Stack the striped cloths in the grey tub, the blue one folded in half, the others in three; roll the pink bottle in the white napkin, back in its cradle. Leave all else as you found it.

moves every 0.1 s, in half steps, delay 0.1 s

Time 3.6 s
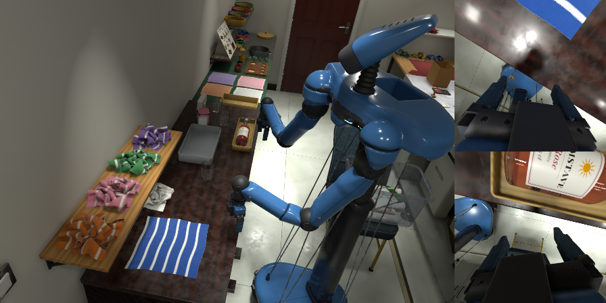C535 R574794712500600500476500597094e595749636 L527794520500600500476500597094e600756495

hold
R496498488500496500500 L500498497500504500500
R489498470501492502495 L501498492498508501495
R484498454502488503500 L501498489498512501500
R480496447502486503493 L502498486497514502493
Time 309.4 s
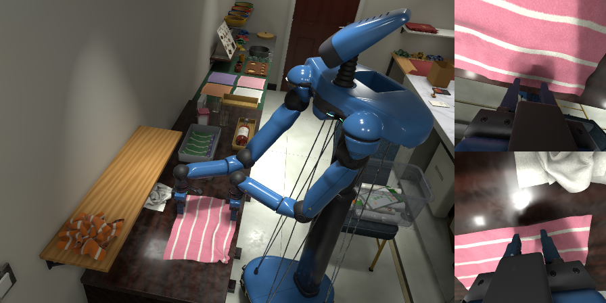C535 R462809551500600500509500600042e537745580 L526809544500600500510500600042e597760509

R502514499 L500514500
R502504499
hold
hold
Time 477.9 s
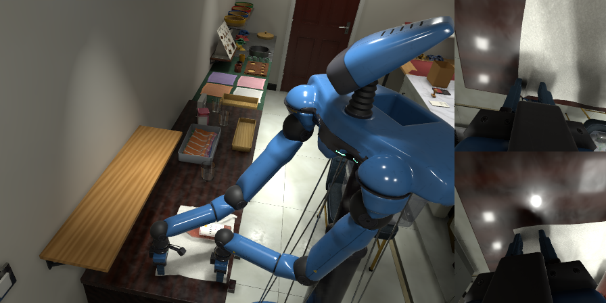C535 R451813468500600500503500600036e522733497 L512813463500600500514500599036e582747426

R501504502 L502504499
L502504499499500498500
R500506500
hold
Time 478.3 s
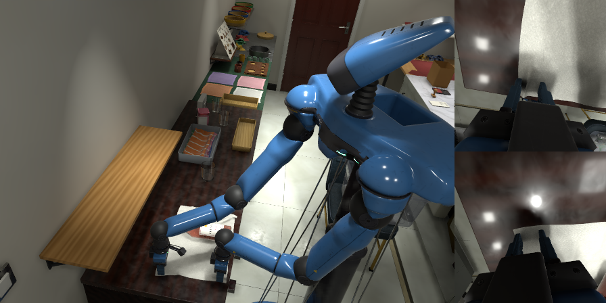C535 R451813468500600500503500600036e522733496 L512813463500600500514500599036e582747426

R501508502500500500490 L500504500500500500490
R501506502500500500490 L500504500500500500490
R501506502500500500490 L502504499500500500490
hold
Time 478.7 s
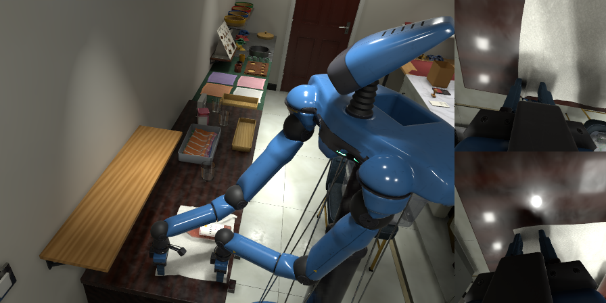C535 R451813468499600500503500600036e522733497 L512813463500600500514500599036e582747426

R501508502500500497503
L499504498499500498503
R503508500500500500490 L499504498499500498496
R502508499500500500490
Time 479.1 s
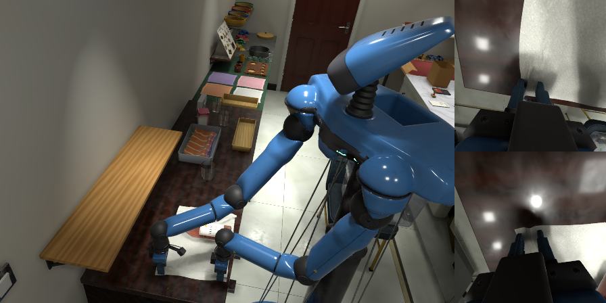C535 R450813468500600500503500600029e521732496 L512813463500600500514500599026e582747426

R502508499500500500490
L500506497
R501506502500500497504
hold
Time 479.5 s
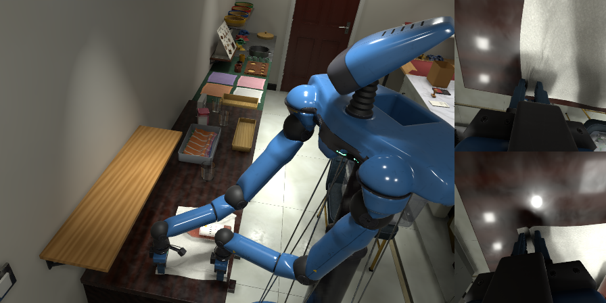C535 R450813468499600500503500600019e522733497 L512813463500600500514500599022e582747426

R501508502500500500490 L500504497500500500491
R501508502500500500490
R500508500500500500490 L500506497500500500503
hold
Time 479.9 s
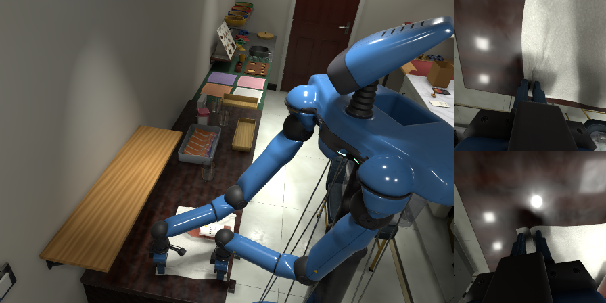C535 R450813468500600500503500600023e522733496 L512813463500600500514500599013e582747426

R503506500502500499503
L500504497
R501508502499500498496 L500504497499500498492
L500506497499500498492
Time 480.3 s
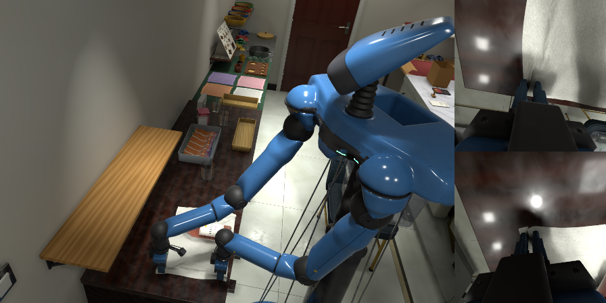C535 R450813468500600500503500600013e522733496 L512813463500600500514500599016e582747426

R502506499
hold
R500508500 L499504498
hold
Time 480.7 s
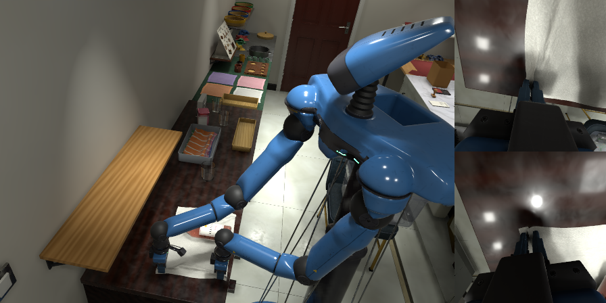C535 R451813468500600500503500600013e522733496 L512813463500600500514500599007e582747426

L500504500500500500503
hold
R501506502500500500495 L499506498500500500495
R502506499500500500495 L500506497500500500495
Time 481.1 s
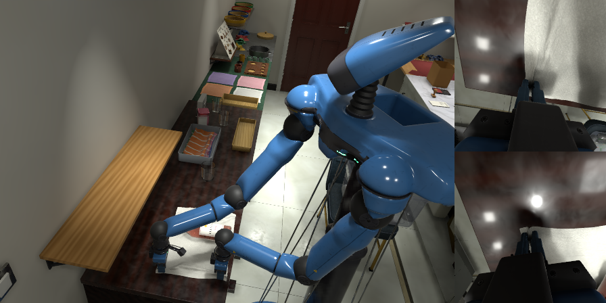C535 R450813468500600500503500600003e522733496 L512813463500600500514500599010e582747426

R502508499 L500506497500500500495
hold
hold
L500504500
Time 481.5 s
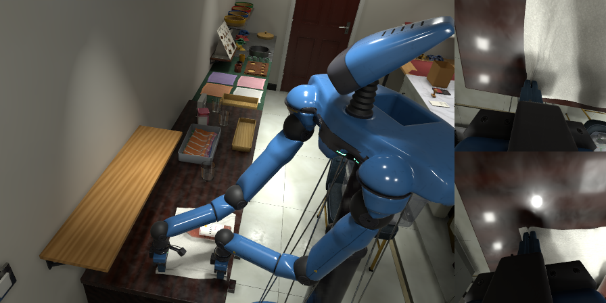C535 R451813468500600500503500600002e522733496 L512813463500600500514500599002e582747426

hold
R502506499
L500506500
hold
R500508500
hold
L500504497
hold
R502506499 L500506500
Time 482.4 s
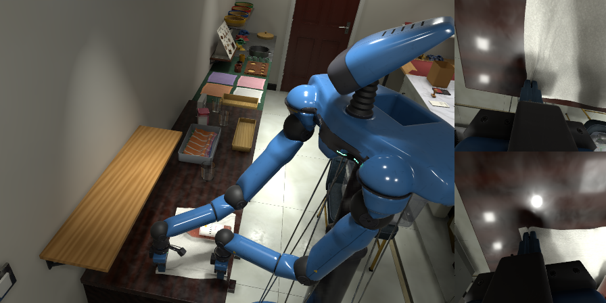C535 R451813468500600500503500600002e522732496 L512813463500600500514500599002e582747426

hold
hold
R500508500
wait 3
R500506500
hold
hold
R500508500
hold
hold
R500506500
hold
hold
R500508500
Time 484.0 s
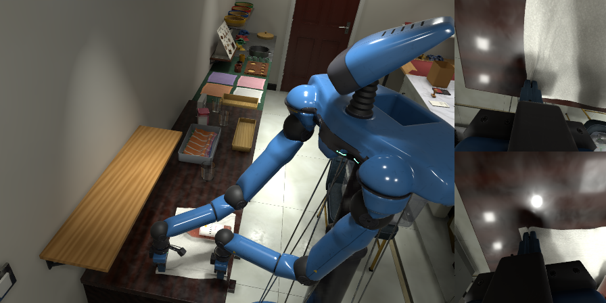C535 R451813468500600500503500600002e522733496 L512813463500600500514500599002e582747426

hold
hold
R500506500
hold
hold
R500508500
hold
hold
R500506500
hold
hold
R500508500
hold
hold
R500506500
hold
hold
R500508500
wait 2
R502506499 L500508497
L500506497
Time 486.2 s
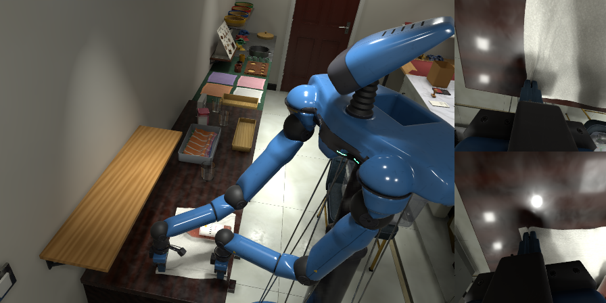C535 R451813468500600500503500600002e522732496 L512813463500600500514500599002e582747426

hold
R500508500
hold
hold
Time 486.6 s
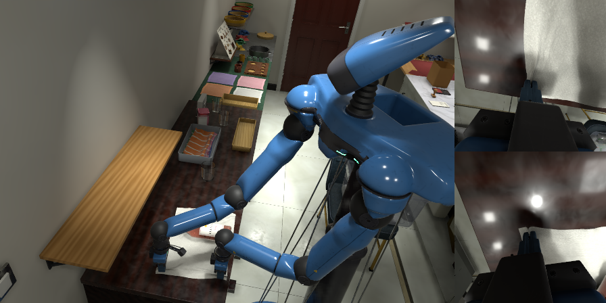C535 R451813468500600500503500600002e522733496 L512813463500600500514500599002e582747426

R501500504497500500500 L500500503
R503492510494500499500 L501492507503500500500
R502482516491502502500 L502482512505500503500
R504476517490502503500 L506476513504500505500
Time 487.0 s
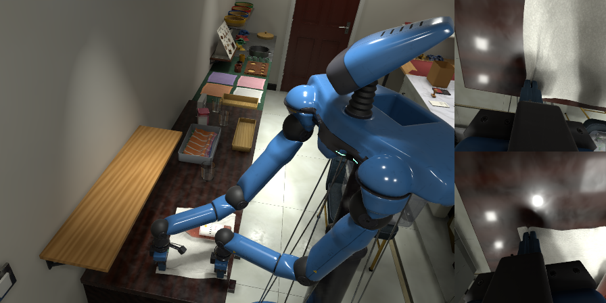C535 R451812469500600497503503600002e523734498 L511812463499600501514499599002e583748426

R505472519488502502500 L505472516504502505500
R506470521488504502500 L505470516504500505500
R505470522487504503500 L504470517504500505500
R503468520486504501500 L502468519505500506500
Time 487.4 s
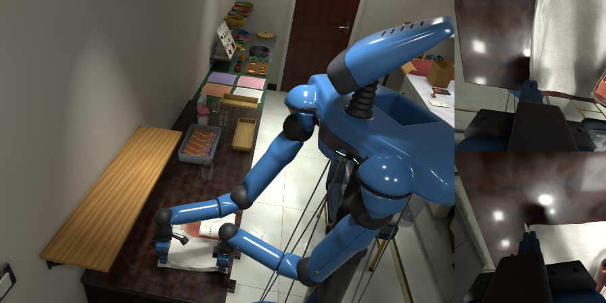C535 R452806474498599488505512599002e528738503 L513806467495600504514496599002e585748425

R503464523483504501500 L502464519505500506500
R504460525483504501500 L505460519505500506500
R506458526481504502500 L505458522506500508500
R506458526481504502500 L505458522506498508500
